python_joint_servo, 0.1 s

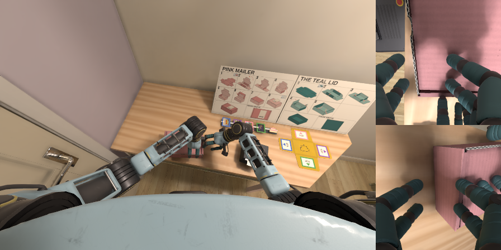R joints 1 14 -15 87 45 -76 -79, 402 -116 67, 3 53 -85, 4 85 53, 39, tips 19 -26 131, 19 29 131, -19 29 131, -19 -30 131. L joints 22 -1 -54 76 17 -90 -130, 380 -29 86, 0 0 -100, 100 -4 0, 51, tips 19 17 131, 19 -49 131, -19 -49 131, -19 17 131. Torso joints 871. Base. Head 0 60. Camera 118 0 775, 50 0 -87, 0 -100 0
right.servo_j([0.016, 0.243, -0.256, 1.511, 0.790, -1.327, -1.384])
right.gripper.move(0.039)
right.move_thumb(0.019, -0.026, 0.131)
right.move_index(0.019, 0.029, 0.131)
right.move_middle(-0.019, 0.029, 0.131)
right.move_ring(-0.019, -0.030, 0.131)
left.servo_j([0.381, -0.025, -0.946, 1.325, 0.288, -1.575, -2.265])
left.gripper.move(0.051)
left.move_thumb(0.019, 0.017, 0.131)
left.move_index(0.019, -0.049, 0.131)
left.move_middle(-0.019, -0.049, 0.131)
left.move_ring(-0.019, 0.017, 0.131)
torso.move(0.871)
base.move(0.000, 0.000, 0.000)
head.move(0.000, 1.046)

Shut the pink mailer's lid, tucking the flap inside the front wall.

right.servo_j([0.012, 0.261, -0.279, 1.581, 0.733, -1.372, -1.319])
right.gripper.move(0.036)
right.move_thumb(0.019, -0.024, 0.131)
right.move_middle(-0.019, 0.028, 0.131)
right.move_ring(-0.019, -0.023, 0.131)
left.servo_j([0.391, 0.024, -0.904, 1.454, 0.323, -1.686, -2.256])
left.gripper.move(0.042)
left.move_thumb(0.019, 0.012, 0.131)
left.move_index(0.019, -0.044, 0.131)
left.move_middle(-0.019, -0.043, 0.131)
left.move_ring(-0.019, 0.013, 0.131)
